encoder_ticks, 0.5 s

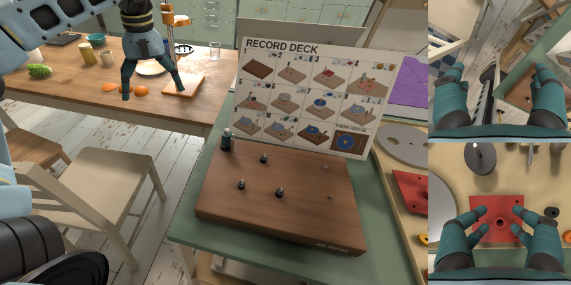R joints 108 32 -123 60 -80 81 12, 610 -334 72, 5 -25 -97, -98 -21 0, 40, tips 19 -28 131, 19 28 131, -19 28 131, -19 -28 131. L joints 126 65 -108 90 -75 105 -20, 468 379 214, -1 1 -100, 71 -70 -1, 112, tips 19 66 131, 19 -66 131, -19 -66 131, -19 66 131. Torso joints 650. Base. Camera 126 37 491, 62 31 -72, 45 -89 0
3276,2417,644,2736,1141,2966,2182,40,19,-28,131,19,28,131,-19,28,131,-19,-28,131,3481,2789,818,3073,1189,3242,1817,112,19,66,131,19,-66,131,-19,-66,131,-19,66,131,650,0,0,2048

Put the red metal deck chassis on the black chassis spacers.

3249,2417,640,2737,1132,2938,2191,40,19,-28,131,19,28,131,-19,28,131,-19,-28,131,3481,2789,818,3072,1189,3242,1817,112,19,66,131,19,-66,131,-19,-66,131,-19,66,131,650,0,0,2048
